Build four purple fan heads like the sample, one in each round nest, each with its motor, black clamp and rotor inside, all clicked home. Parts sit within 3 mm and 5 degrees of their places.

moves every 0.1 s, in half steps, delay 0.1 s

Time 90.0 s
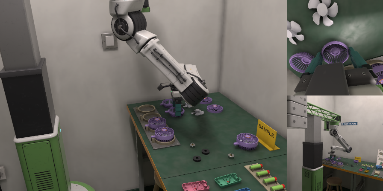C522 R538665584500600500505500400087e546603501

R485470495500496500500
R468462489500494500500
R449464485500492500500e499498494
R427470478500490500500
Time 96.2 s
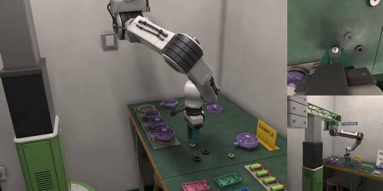C522 R547662504500600500523500403036e527550444

hold
R498512500
R498524500
R500528502
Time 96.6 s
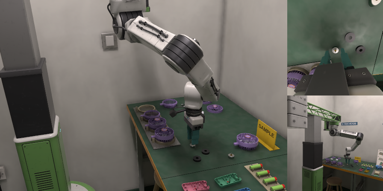C522 R547665504500600500523500403036e527552444

R500522500500500500483
R500514500
R500508500
hold
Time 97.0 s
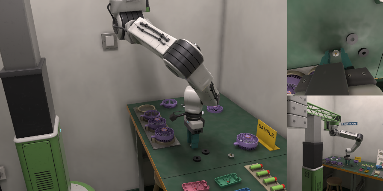C522 R547668504500600500523500403036e527554445

hold
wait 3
R500498500500500500495
hold
hold
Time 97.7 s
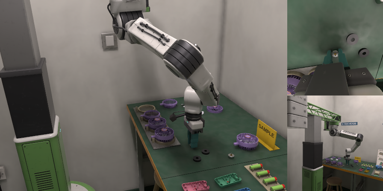C522 R547668504500600500523500403023e527555445

hold
R497484505
R492466512
R482454527e499484496
R471450546e502496500
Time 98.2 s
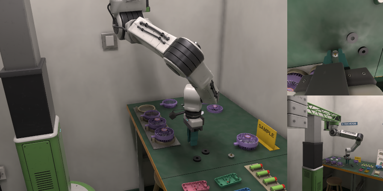C522 R546665505500600500523500403023e527552444

R461452566
R451458580
R446466587e536546532
R444474589e540562542
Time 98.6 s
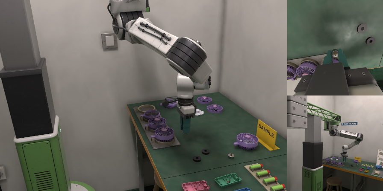C522 R537654520500600500523500403023e533557448

R444480589e544572553
R443484591e547582569
R443488591e545590582
R443492591e541594592
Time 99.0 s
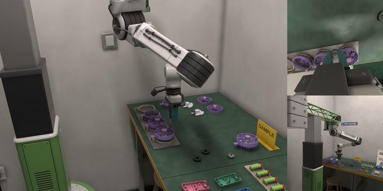C522 R526650539500600500523500403023e542573462

R443498591e532596604
R443502593e522596612
R443508593
R446514589e522562624
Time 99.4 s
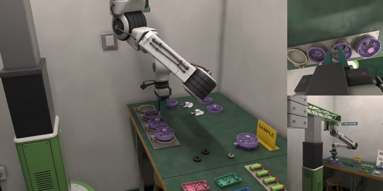C522 R514650558500600500523500403023e547593485

R454522573e524536612
R465528557e524516589
R478528534e514508554
R489522516e502504524
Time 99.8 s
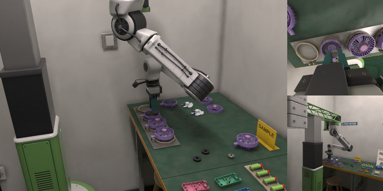C522 R505655572500600500523500403023e552598504

R497512505
hold
hold
hold
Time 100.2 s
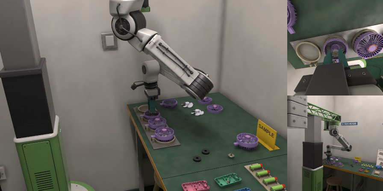C522 R504657573500600500523500403023e551599505

R500500500
hold
R500508500
R498524500
R498530500
R500526500
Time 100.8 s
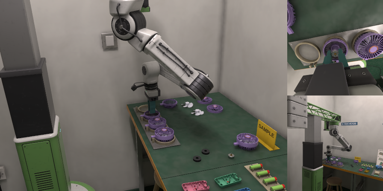C522 R504660573500600500523500403023e551599505

R500520498e493506495
R500516500
R500512500
R500510500
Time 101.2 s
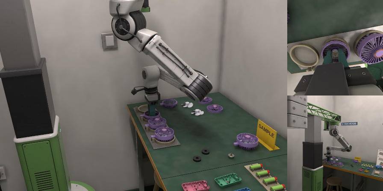C522 R504665573500600500523500403023e550600504

R500508500
hold
R500500500
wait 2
R500500500500500500510
R500500500500500500508
hold
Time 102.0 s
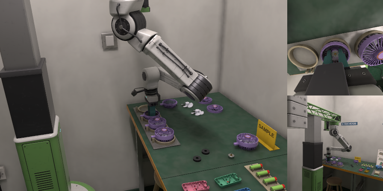C522 R504666573500600500523500403023e550600504

hold
hold
hold
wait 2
R500480500
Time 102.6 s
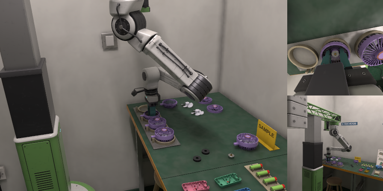C522 R504666573500600500523500403031e550600504

R500458498500500500512e506494499
R504440489e509486492
R510430478e513478481
R522430451e520456452
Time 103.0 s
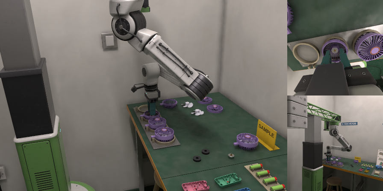C522 R505657572500600500523500403037e552597502

R534440427e518436418
R543460407e509416389
R546478401e495406377
R547492398e478398374
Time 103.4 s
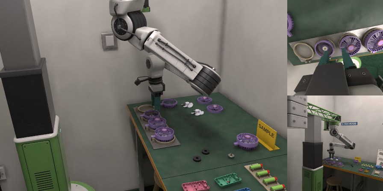C522 R511646559500600500523500403043e554586488

R547500398e465392378
R547508398e454390390
R547512398e447392404
R547516398e443398421
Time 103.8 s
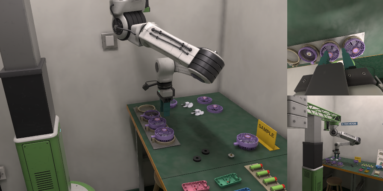C522 R521646538500600500523500403043e548564463

R548520400e444408435
R548522400e445422451
R548524400e424452446
R546526401e401486444
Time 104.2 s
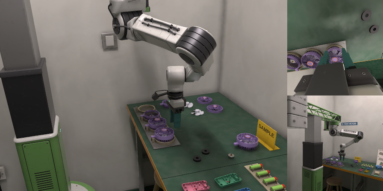C522 R531650517500600500523500403043e536544448

R546528403e395504447
R546532403e413512465
R544534405e433514477
R538530418e461508488
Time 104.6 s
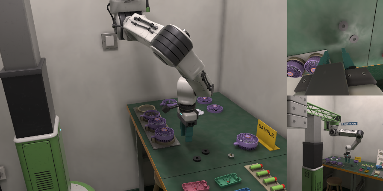C522 R540656496500600500523500403043e516543438

R531526436
R521522456
R511516472
R506508487
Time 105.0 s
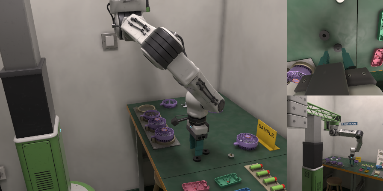C522 R547663481500600500523500403043e511544437

hold
hold
hold
R500512500
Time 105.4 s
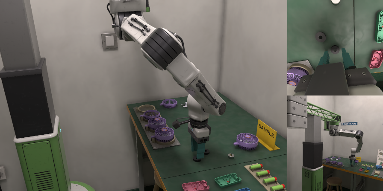C522 R548663480500600500523500403043e511544437

R500524500
R500528500
R500522500500500500476
R500514500
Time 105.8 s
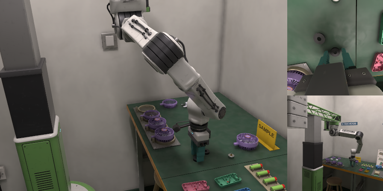C522 R548668480500600500523500403043e512548437

R500508500
hold
hold
hold
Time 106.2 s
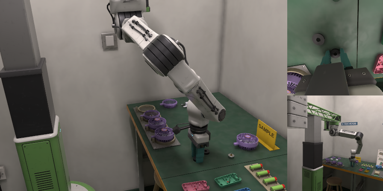C522 R548670480500600500523500403032e512549437

hold
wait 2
R497484507
R493466516
R485456531e493478495
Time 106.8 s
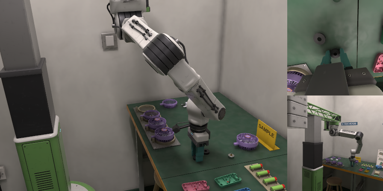C522 R547666481500600500523500403032e512547437

R476456549
R466458571
R460462586
R457470593e522528510
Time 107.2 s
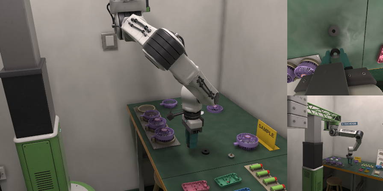C522 R541657495500600500523500403032e513545437

R455474593e525542514
R455480593e530556519
R456482595e540566530
R456486595e545574537
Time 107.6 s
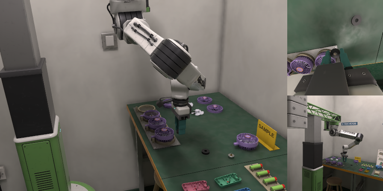C522 R532653514500600500523500403032e520556441

R454488595e547584549
R454492595e547594561
R454494595e549598573
R456498595e545600585
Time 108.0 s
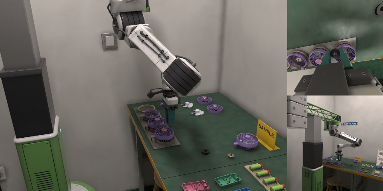C522 R523651532500600500523500403032e527570449

R456500597e539602597
R454502597
R454504595e552572623
R456510595e568546636
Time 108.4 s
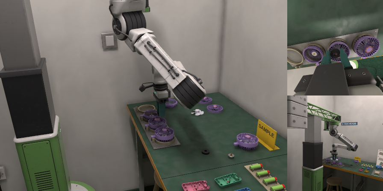C522 R514651552500600500523500403032e536591469

R457516593e567530641
R463522578e543524618
R470524560e528514591
R482524538e514506554
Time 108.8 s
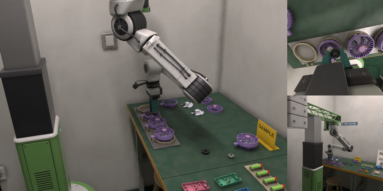C522 R506655570500600499523499403032e548599497

R493522519
R497514507
hold
hold
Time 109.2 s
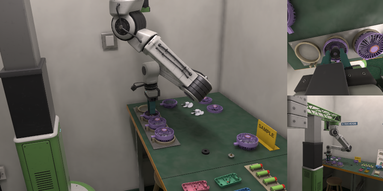C522 R504659574500600500523500403032e550600504

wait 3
R502498498
hold
hold
R500500500
hold
hold
R500512500
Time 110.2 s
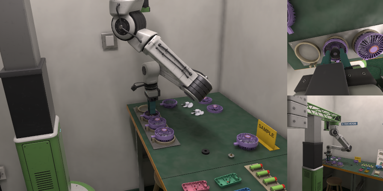C522 R504659573500600500523500403032e550600504

R500524500
R500526498
R500518498
R500514500
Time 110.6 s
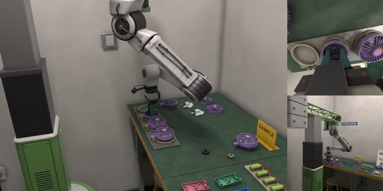C522 R504663573500600500523500403032e550600504

R500514500e493506497
R500516500e491506497
R500518500
R500520500
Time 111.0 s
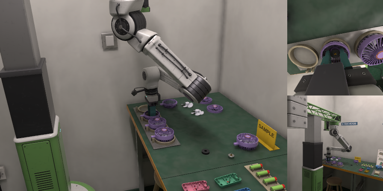C522 R504665573500600500523500403032e549601503

R500526500
hold
hold
R500514498
R502502498498500500510
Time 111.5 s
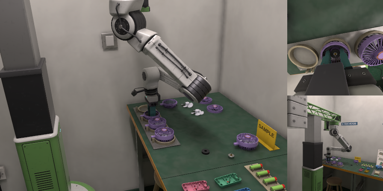C522 R504666573500600501523500403032e549601503

R502500498498500500506
R500500500
hold
hold
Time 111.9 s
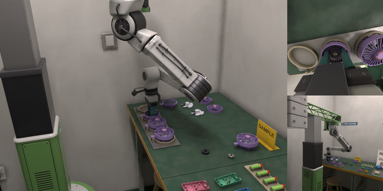C522 R504666573500600500523500403042e549601504

R500498500
hold
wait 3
R500482500e497502496
R502462500500500500496
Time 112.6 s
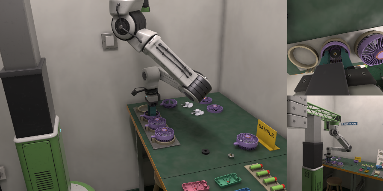C522 R504666573500600500523500403038e549600504

R511446502
R525438506e516484501
R553448513e519476493
R580464518e524466486
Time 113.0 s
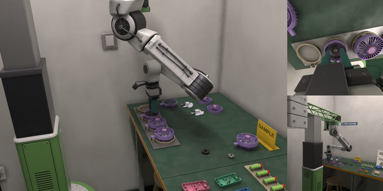C522 R508654574500600500523500403034e552597503

R597484522e526462485
R601498523e522468486
R601508523e519472491
R601514523e515476495
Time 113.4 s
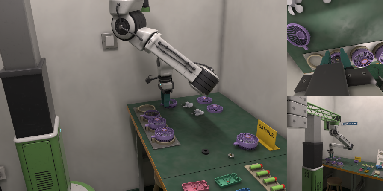C522 R525651578500600499523499403034e556592501

R601518523e514480502
R601522523e513484506
R599526521e512488512
R593528522e511492516
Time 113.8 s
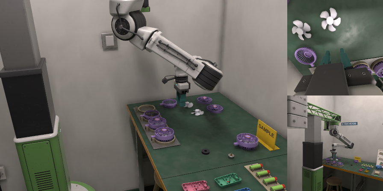C522 R550655583500600499523499403034e560587502

R582526518e507498517
R566522515
R544518510
R527516505
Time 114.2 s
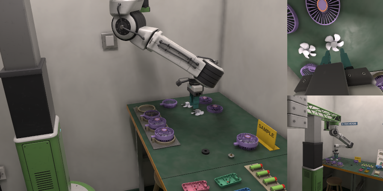C522 R565661587500600499523499403034e561586506

hold
hold
R500500500
R500500500
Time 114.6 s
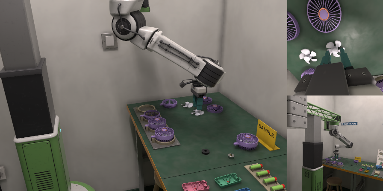C522 R568662587500600499523499403034e561586507

hold
R498504500
R498512500
R500516500
R500516500
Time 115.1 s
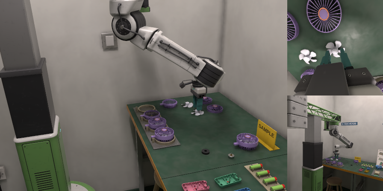C522 R568664587500600500523500403034e561587507

R500512500500500500476
R498508500
R500504500
hold
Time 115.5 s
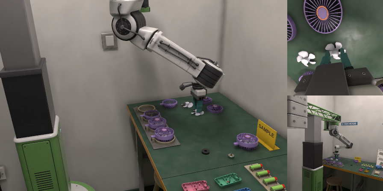C522 R568666587500600499523499403030e561588507

hold
hold
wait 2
R489484498
R477470494
